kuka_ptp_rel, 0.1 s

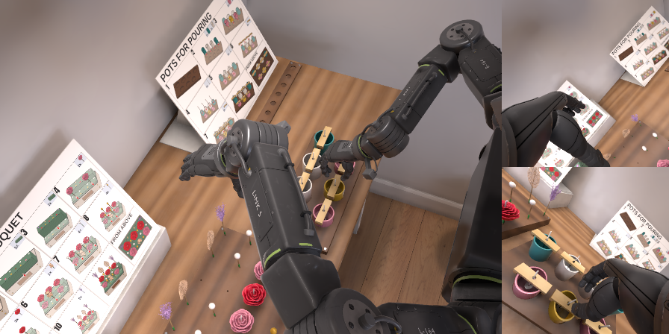R joints 67 65 -95 139 26 -75 88, 404 -194 899, 0 2 -100, 100 -4 0, 26, tips 13 20 105, 20 58 105, 5 59 105, -8 34 55, -18 33 50. L joints 139 36 -120 101 100 -61 52, 541 118 1212, 0 0 -100, -99 17 0, 81, tips 13 10 103, 18 -89 104, 3 -90 105, -11 -90 102, -24 -88 86. Torso joints 736. Base. Camera 239 580 1993, 27 -53 -81, -91 -41 -4

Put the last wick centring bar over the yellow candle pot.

R: PTP_REL {A1 1.05, A2 2.26, A3 0.77, A4 0.62, A5 1.93, A6 1.02, A7 -1.66}
R: GRIP(51.5)
R: SET_thumb({thumb_x 0.0, thumb_y -5.5, thumb_z 0.0})
R: SET_index({index_x 0.0, index_y 5.7, index_z 0.0})
R: SET_middle({middle_x 0.0, middle_y 5.8, middle_z 0.0})
